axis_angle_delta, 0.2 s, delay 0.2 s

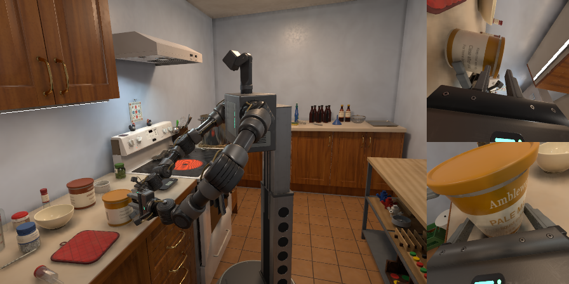R 686 195 946, 62 69 -37, 74 -67 0, 106. L 632 269 1037, 74 -67 0, 0 0 100, 33. Base. Camera 425 1300 1495, -14 -96 -22, -99 16 -4

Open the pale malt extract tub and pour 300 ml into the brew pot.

right position: 0.0 0.1 -0.3; rotation: -0.70 0.71 0.02 0.5; gripper: 9.7
left position: 1.9 -1.4 0.0; rotation: 0.08 0.52 0.85 0.1
base: 0.0 0.0 0.0
